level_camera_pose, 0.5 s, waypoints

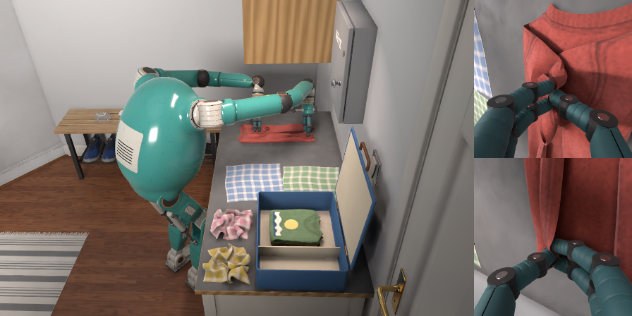R 304 1155 1755, 1 88 -47, 1 47 88, 0, tips 0 -4 145, 12 6 146, -12 6 147. L 52 1145 1801, -4 81 -58, 6 59 81, 0, tips 0 5 146, 12 -7 147, -12 -7 147. Base. Camera 1187, -3 59 80, 100 4 0
R576789689501588453501547588000t500500500i500500500m500500500 L513786700496581442506559581000t500500500i500500500m500500500 B500500500

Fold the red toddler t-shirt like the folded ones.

R576789690501586449501551586000t500532477i500475485m500472484 L513786701496576435506565576000t500477487i500518490m500518491
